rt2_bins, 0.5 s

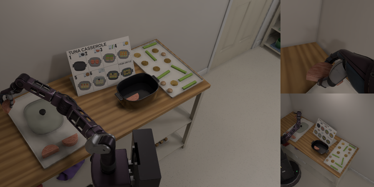R 590 -520 143, 21 35 -91, 85 -52 0, 42, tips 12 6 105, 20 60 105, 6 63 106, -9 35 47, -18 35 43. Base. Camera 67 569 1398, -14 -65 -74, -99 14 6

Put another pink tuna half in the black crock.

0 127 128 129 128 128 128 168 129 128 127 129 129 128 127 127 127 128 128 128 128 128 128 100 148 94
